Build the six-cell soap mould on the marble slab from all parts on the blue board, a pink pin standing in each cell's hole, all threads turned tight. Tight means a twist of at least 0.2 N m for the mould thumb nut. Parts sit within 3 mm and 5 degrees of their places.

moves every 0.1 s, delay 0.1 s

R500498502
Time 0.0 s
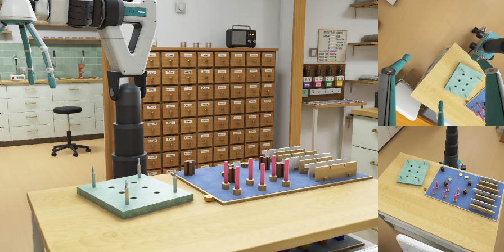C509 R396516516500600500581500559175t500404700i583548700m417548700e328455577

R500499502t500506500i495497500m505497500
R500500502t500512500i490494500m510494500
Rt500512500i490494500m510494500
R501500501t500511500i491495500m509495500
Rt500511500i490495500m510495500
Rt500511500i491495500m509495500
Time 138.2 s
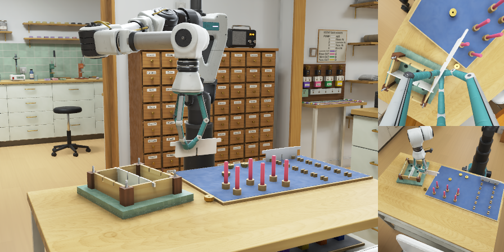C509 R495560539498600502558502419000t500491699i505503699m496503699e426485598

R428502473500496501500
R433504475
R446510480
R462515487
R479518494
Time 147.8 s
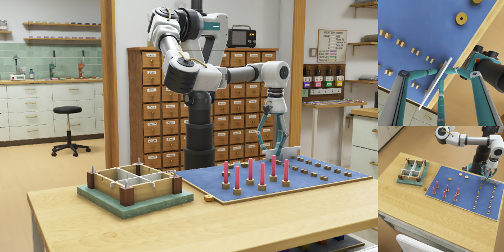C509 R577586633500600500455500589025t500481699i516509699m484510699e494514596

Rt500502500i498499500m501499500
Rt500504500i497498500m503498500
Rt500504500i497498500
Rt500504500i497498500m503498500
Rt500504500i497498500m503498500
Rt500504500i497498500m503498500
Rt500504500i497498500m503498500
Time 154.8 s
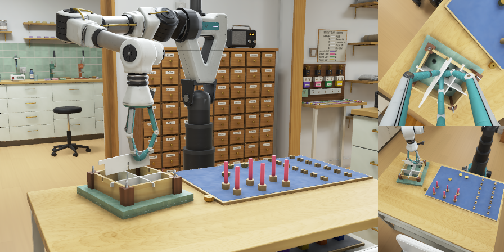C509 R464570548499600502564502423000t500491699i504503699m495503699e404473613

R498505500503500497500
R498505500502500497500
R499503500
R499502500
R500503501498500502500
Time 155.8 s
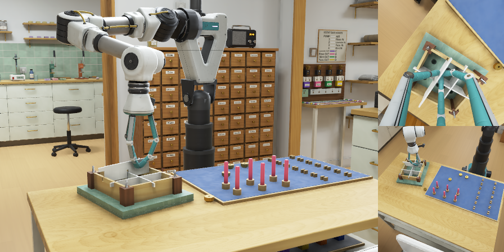C509 R463575548497600499564502423000t500491699i504503699m495503699e405475612

R501505503
R500505502
R501506502499500500500
R501507501
R501508501t500511496
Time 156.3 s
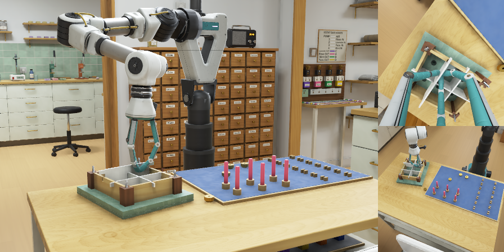C509 R464579548495600498564502423000t500491699i504503699m495503699e406477612

R500508501
R500508502
R500507502
R500505501
R501502501
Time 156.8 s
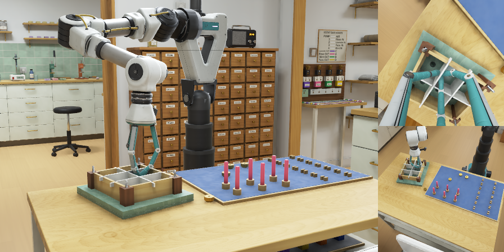C509 R464583548495600498564502423000t500491699i504503699m495503699e406478612

hold
hold
R500499501t500506498i493495497m507496497
Rt500501500i500500501m501500500
R500498501t500499500i501500500m499500500
Rt500498500i501501500m499501500
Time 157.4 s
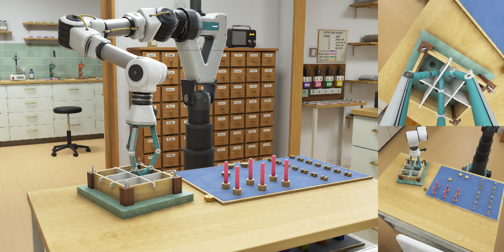C509 R464583548495600498564502423003t500490699i505504700m494504699e406479611

Ri502501499m498501499
R500497501t500498500m498501500
R500491502t500492500i509505500m491504500
R501483502t500492500i510505500
R505476504t500495500m493504500
R511473507i504501500
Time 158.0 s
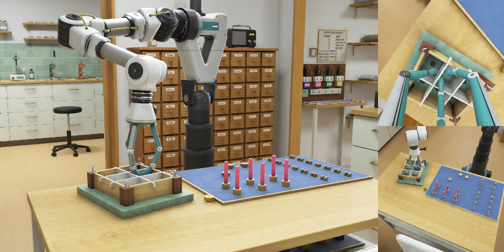C509 R464581548495600498564502423020t500482699i513509699m486508699e406478612

R525478514
R536486519500497500500e508504492
R538493520501481500500
R533497518501464500500
R528498517501450499500
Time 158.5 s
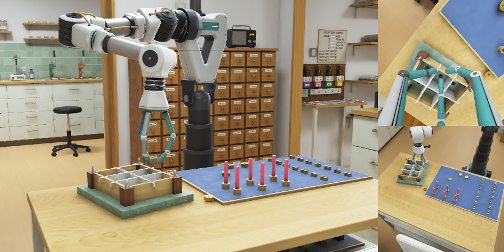C509 R474573553495600497568501427026t500481699i516510699m484510699e408477610

R528500517501445499500
R531501518501444499500
R536501520501444499500
R539502521501445500500
R543502523501445500500
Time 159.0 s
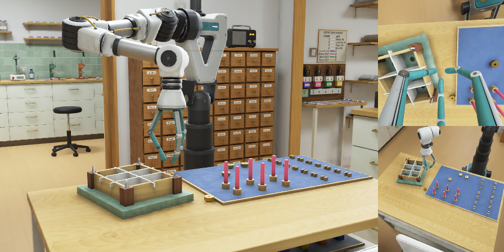C509 R488574560499600496600501498026t500481699i516510699m484510699e411481608

R543503523501445500500
R542503522501445500500
R538503521501444500500
R535503519501444501500
R532503517501444501500e521510489
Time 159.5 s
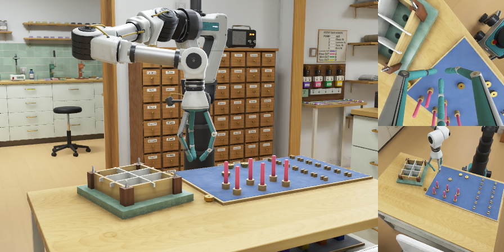C509 R506575570501600498568501573026t500481699i516510699m484510699e420489602

R530504516501446501500e522508489
R531505517501455501500
R534507519500467501500
R536512519500482500500
R534516518
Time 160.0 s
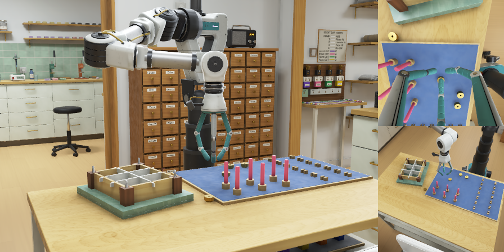C509 R520578577500600500500500600026t500481699i516510699m484510699e432494597

R523519513
R511518507
R502513503
R500506502
hold
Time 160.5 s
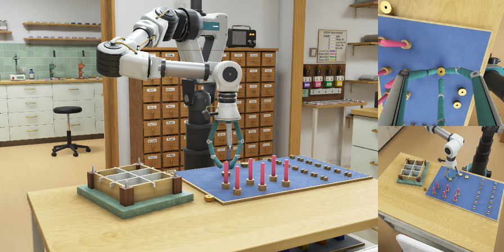C509 R529586581500600501494499600026t500481699i516510699m484510699e440501595

hold
hold
hold
R500504501t500494500i506503500m494503500
R500509501499499500500
R499513501
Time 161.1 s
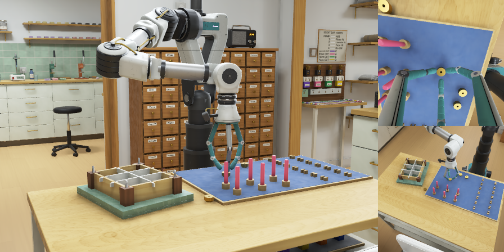C509 R529587582500600500494500600032t500477699i519511699m481511699e439501595

R500512501
R500509502
hold
R500501501
hold
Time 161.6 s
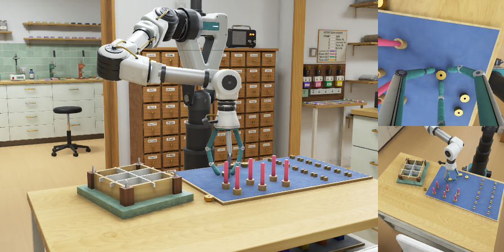C509 R529591582500600500493500600038t500475699i522513699m478513699e440503596

Ri499500501
Rt500501500i499500500m501499500
Rt500505499i493496499m507496499
Rt500502500i499499500m501499500
Rt500506501i495497501m505497501
Rt500503501
Rt500504501
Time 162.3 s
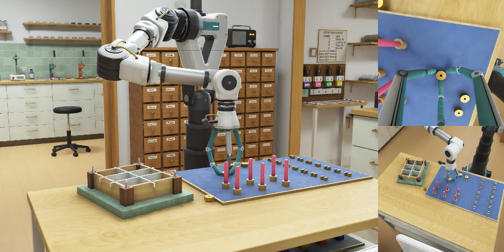C509 R529591581500600500493500600030t500479699i518511699m482511699e440503596

Rt500505500i495497500m505497500
Rt500503499i497498499m503498499
Rt500508497i490494496m510494496
Rt500512495i484491493m516491493
R500499501t500514495i482490493m518490493
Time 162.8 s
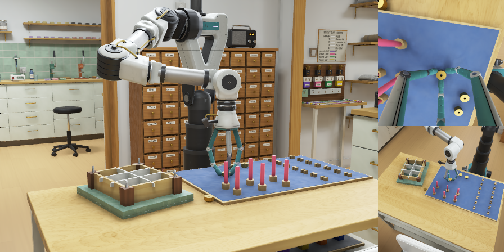C509 R529591581500600500493500600024t500483700i516509699m484509700e440503596

R500495502
R500488502
R501477501t500512496m517489494
R501469501
R500470501
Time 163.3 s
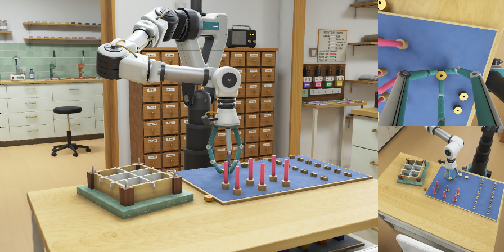C509 R529588582500600500493500600022t500484699i515509699m485509699e439502596

R500476501
R500485501
hold
R501496502
hold
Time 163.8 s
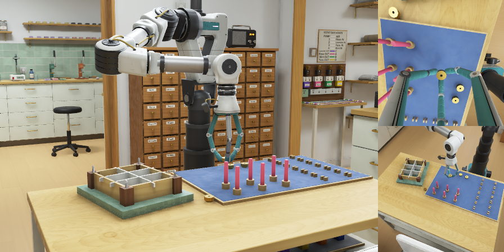C509 R529579581500600500493500600022t500484699i515509699m485509699e439499595

hold
R500498501
hold
R499498501
R495498499
R488497496
R475494491500499500500
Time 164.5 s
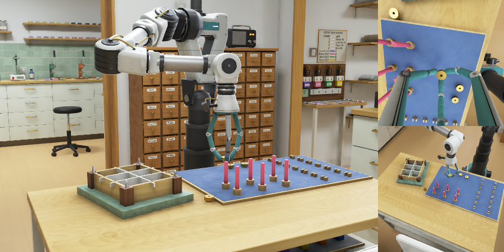C509 R528579581500600500493500600022t500484699i515509699m485509699e438498595

R462492486500498500500
R448489481500497500500
R439488478500496500500
R434487476500496500500
R433486475500496500500
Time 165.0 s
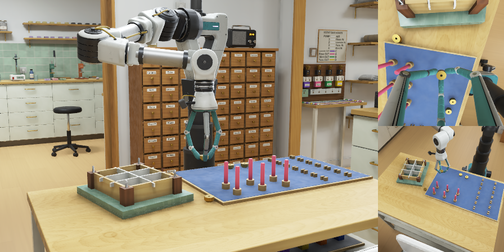C509 R509575573500600500489500599022t500484699i515509699m485509699e424490600

R432486474500496501500
R432486474500496501500
R432487475500496501500
R432486475500496501500
R433486474500496500500i482492494m517488493
